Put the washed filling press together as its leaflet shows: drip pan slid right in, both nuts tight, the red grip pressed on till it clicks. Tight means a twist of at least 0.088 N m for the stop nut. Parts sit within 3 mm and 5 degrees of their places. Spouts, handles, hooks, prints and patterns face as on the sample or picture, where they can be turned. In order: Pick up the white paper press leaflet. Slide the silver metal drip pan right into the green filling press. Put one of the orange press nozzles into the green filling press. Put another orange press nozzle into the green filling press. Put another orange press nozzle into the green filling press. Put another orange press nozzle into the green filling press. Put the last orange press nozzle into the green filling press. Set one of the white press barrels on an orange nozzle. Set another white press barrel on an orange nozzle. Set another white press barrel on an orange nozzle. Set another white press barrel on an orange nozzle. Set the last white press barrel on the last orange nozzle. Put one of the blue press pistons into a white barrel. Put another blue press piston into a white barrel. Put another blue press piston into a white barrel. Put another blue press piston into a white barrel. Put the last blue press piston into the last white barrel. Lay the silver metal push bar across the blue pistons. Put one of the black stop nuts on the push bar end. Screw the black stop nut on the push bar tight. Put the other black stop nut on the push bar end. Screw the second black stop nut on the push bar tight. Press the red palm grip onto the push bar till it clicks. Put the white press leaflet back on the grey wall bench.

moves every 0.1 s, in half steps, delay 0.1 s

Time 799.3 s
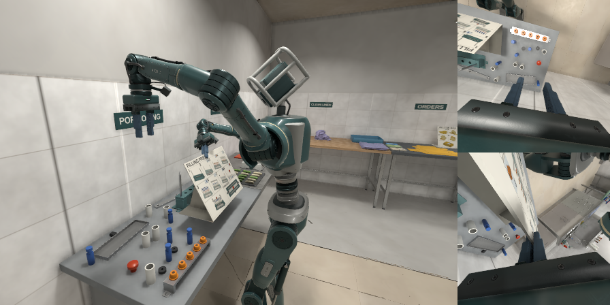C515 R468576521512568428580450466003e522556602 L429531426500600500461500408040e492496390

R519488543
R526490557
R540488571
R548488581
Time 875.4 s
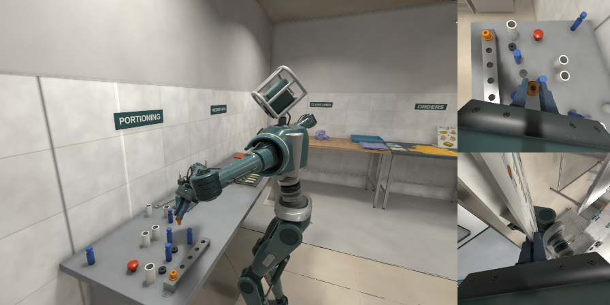C515 R585614613512568428580450467003e635539621 L443624463458582461431500572023e477569414

L489488606500538500500
L491490606500538500500e458504565
L491490606500536500500e460498569
L493490606502536500500
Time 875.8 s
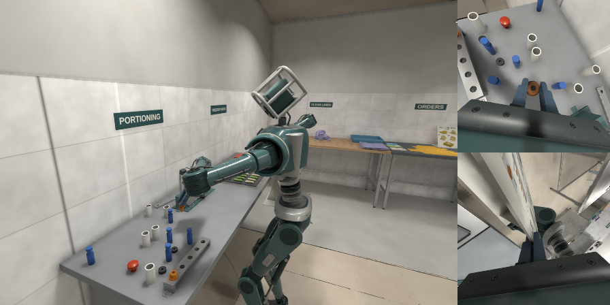C515 R585614613512568428580450467003e635539621 L441622484450582472451500587023e470571424

L495492606502538500500
L495494606500538500500
L495494606500536500500
L497494608500538500500
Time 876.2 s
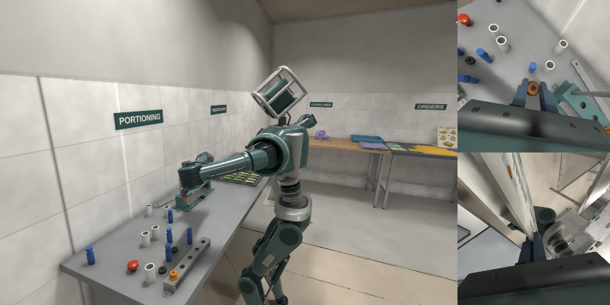C515 R585614613512568428580450467003e635539621 L439620509444582488480501598023e462571443

L499496608502538500500
L499498606502538500500
L499500606500536500500
L499502606500536500500
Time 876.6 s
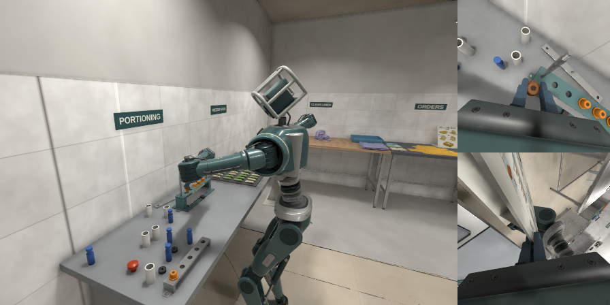C515 R585614613512568428580450467003e635539621 L439620533443582504508500600023e460571458

L499506606502538500500
L498514592502534500500
L496522572502528500500
L497524544500518500500
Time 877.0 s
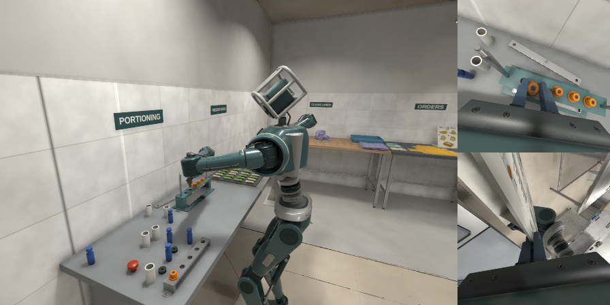C515 R585614613512568428580450467003e635539621 L439621552446582517531500595023e460571468

L498524518500508500500
L498516504
hold
L500500500500500500500
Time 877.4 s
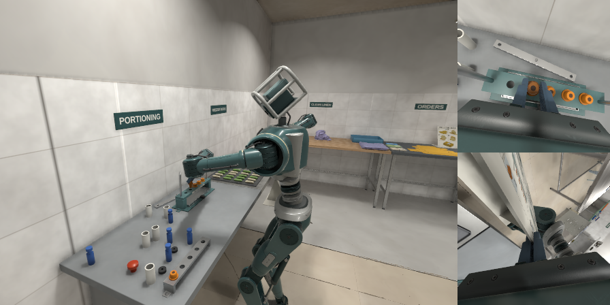C515 R585614613512568428580450467003e635539621 L438626558447582522539500592023e461574472

hold
hold
L500504498
L498508498
L496510498
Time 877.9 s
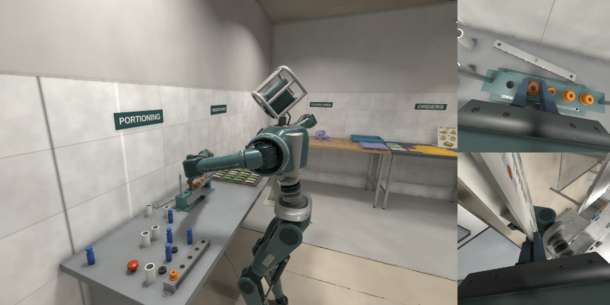C515 R585614613512568428580450467003e635539621 L438626558447582522539500592023e461574472

L498510498
L500512498
L500512500
L500510500
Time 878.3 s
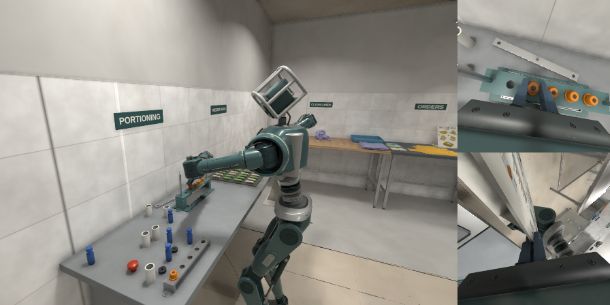C515 R585614613512568428580450467003e635539621 L438629558447582522539500592023e461575471

L500510500
L500510500
L500512500
L500512500
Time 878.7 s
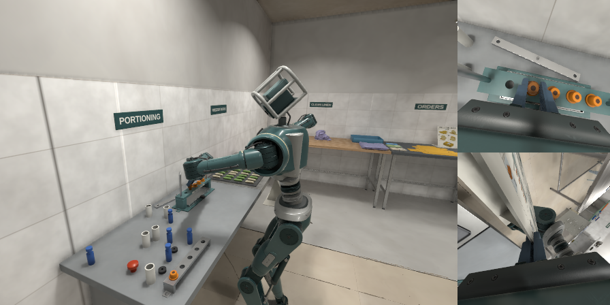C515 R585614613512568428580450467003e635539621 L438631558447582522539500592023e461576472

L500512500
L500510500
L500510500
L500510500
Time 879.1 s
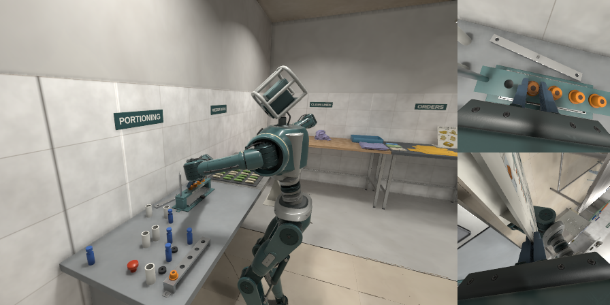C515 R585614613512568428580450467003e635539621 L438634558447582522539500592023e462578472

L500512500
L500512500
L500512500
L500500500500500500500
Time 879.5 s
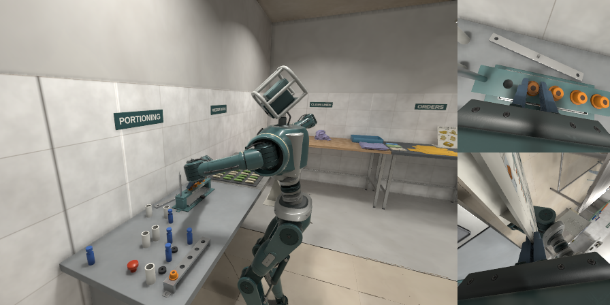C515 R585614613512568428580450467003e635539621 L438635558447582522539500592023e462578472

hold
hold
hold
hold
hold
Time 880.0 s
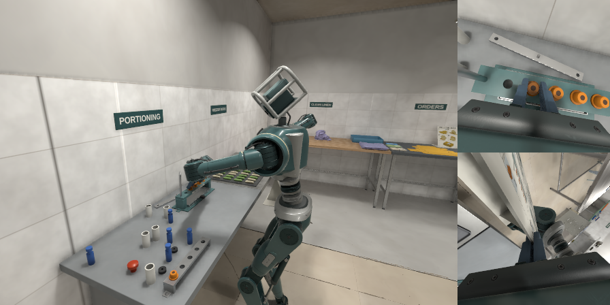C515 R585614613512568428580450467003e635539621 L438635558447582522539500592023e462578472

L500500500500500500510
hold
hold
hold
